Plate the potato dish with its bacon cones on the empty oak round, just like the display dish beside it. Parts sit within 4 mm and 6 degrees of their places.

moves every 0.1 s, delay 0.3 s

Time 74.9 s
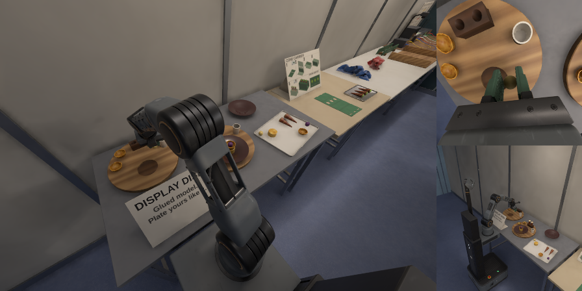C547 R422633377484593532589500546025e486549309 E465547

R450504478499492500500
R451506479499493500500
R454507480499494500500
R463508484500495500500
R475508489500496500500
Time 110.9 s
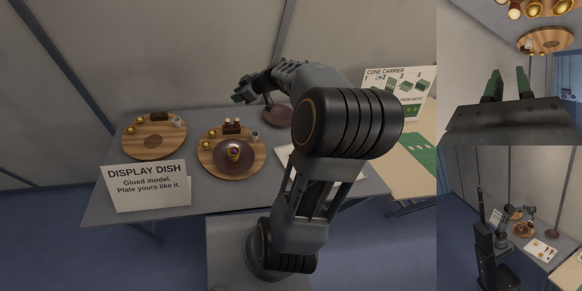C552 R523601393443571542454515412019e543539292 E496552

R533516500484524508500
R531516501485525510500
R530516500486525511500
R528515500487524512500
R528515501488524513500
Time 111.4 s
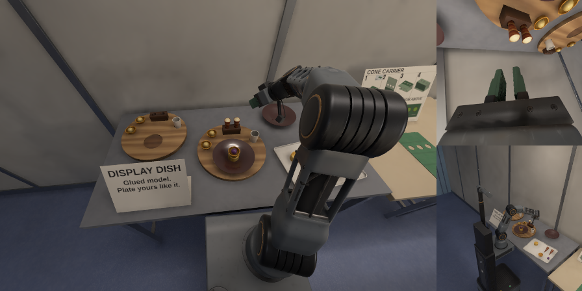C552 R541610393452577543420483442017e547541295 E496552

R528514501489525514500
R527514501491525515500
R527514501493524516500
R527515502494524517500
R528515503495524518500
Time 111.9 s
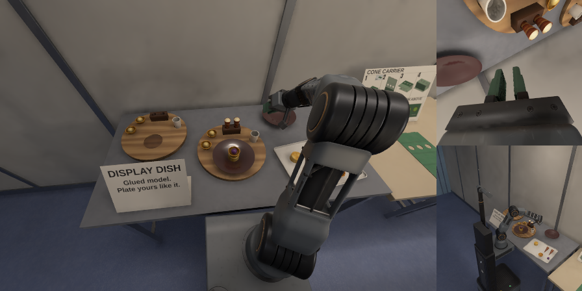C552 R556618393453574548413453489017e553543299 E496552

R529515502497525518500
R530516502499525517500
R531517503501524517500
R532518503502524518500
R534520503504525518500
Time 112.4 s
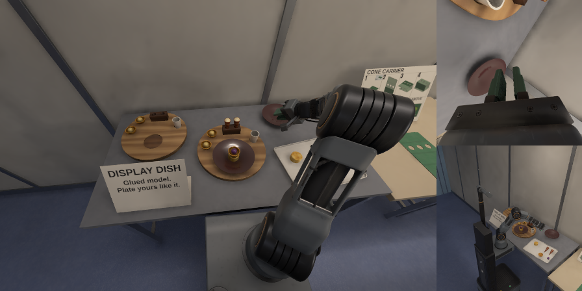C552 R572626395456563564437428528017e560546302 E496552

R536523503505524516500
R537525504506522515500
R530523504506518511500
R520519504504512507500
R509510503502506503500
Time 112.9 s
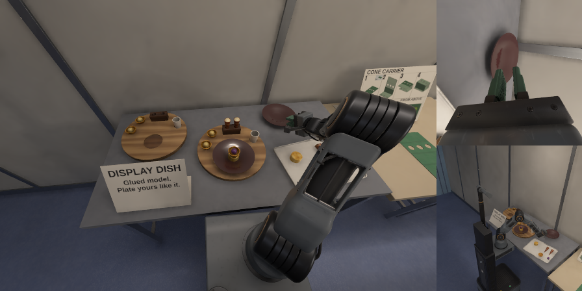C552 R590638396471546584480411541017e571554307 E496552

hold
R499500500
hold
hold
hold
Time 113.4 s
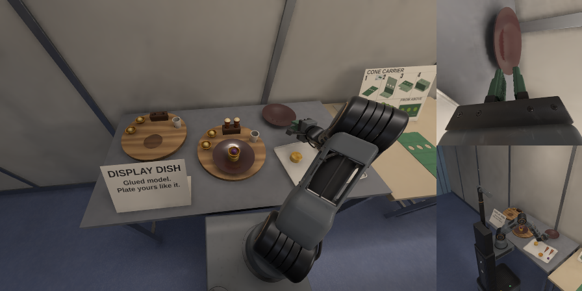C552 R596643398478541588490409540017e574558310 E496552

R498508503
R497516507
R495523514
R494524518
R494519520
R495512518
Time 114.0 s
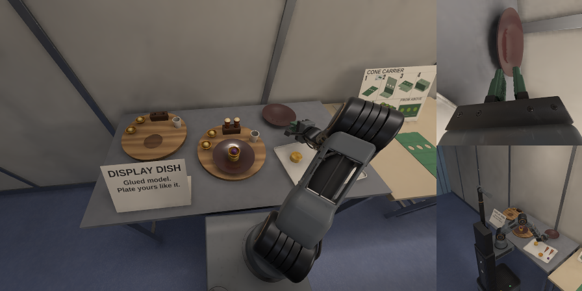C552 R594647400478541588490409540017e575562314 E496552

R496507515
R497504512
R498502507
hold
hold
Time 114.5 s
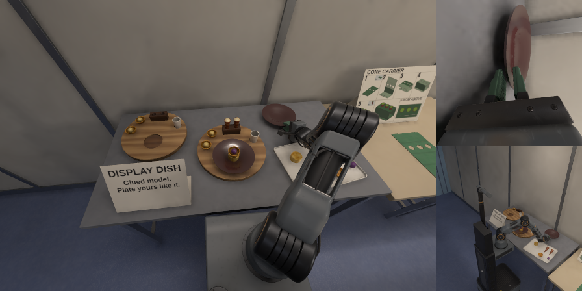C552 R592655409478541588490409540017e575569320 E496552

hold
R500500500500500500483
hold
hold
hold
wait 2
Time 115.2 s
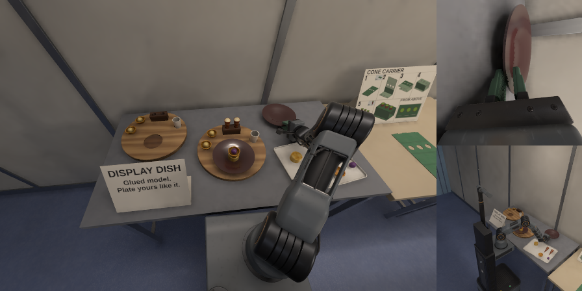C552 R591655410478541588490409540009e575569321 E496552

R500502499499500500500
hold
hold
R500497499501500501500
R500491500506500502500
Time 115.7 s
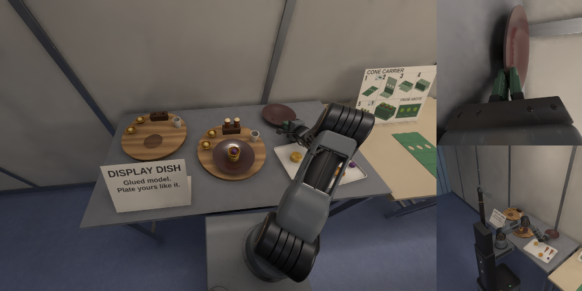C552 R591655411478539589490408538007e575570321 E496552

R500486500511500503500
R499481499513500503500
R494466499510498502500
R486455497505496501500
R474454494502494500500
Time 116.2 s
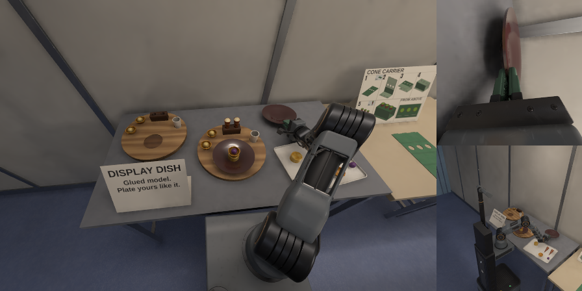C552 R591651410476527593494404526005e576570320 E496552

R464458492501493500500
R457463491500492500500
R454467490500491500500
R451472490500490500500
R448475489499490500500
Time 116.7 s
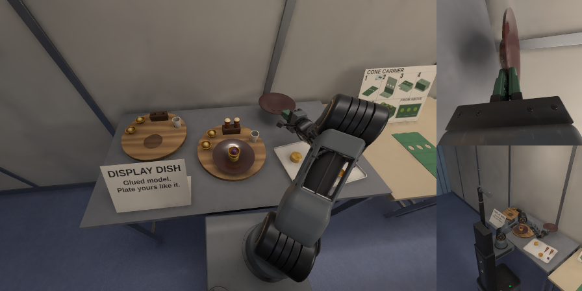C552 R579629408468521592493402520005e566554311 E496552

R446478488499490500500
R446481488500489500500
R446484488500488500500
R445486487499488500500
R444489486499488500500
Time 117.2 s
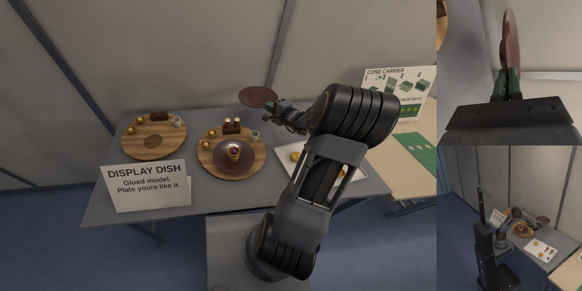C552 R552616401452525584488403521005e553544302 E496552

R443492487500488499500
R444495487500488499500
R444496486499487500500
R444499486499487500500
R444501486499488499500
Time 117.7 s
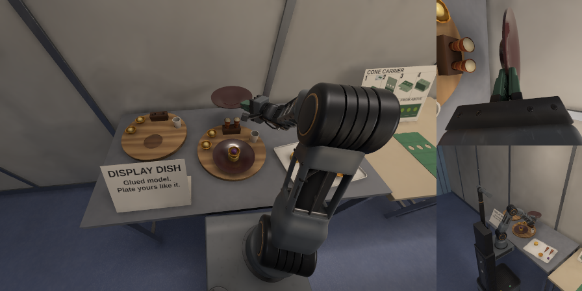C552 R522610394436528571481404521005e544541296 E496552

R444504486500488499500
R444506486500488500500
R445510487499489500500
R446511487499490500500
R446514487500490500500
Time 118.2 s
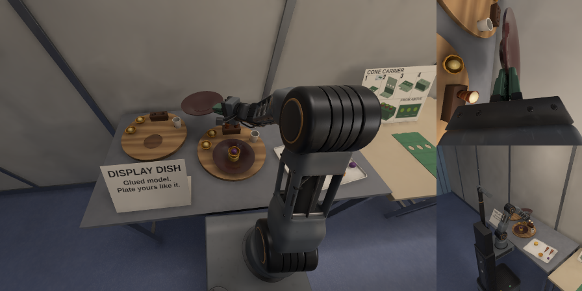C552 R492611387422531554474405518005e537541296 E496552

R447516487500490499500
R448520487500491499500
R450522487500491500500
R453527488500492500500
R458529490500493500500
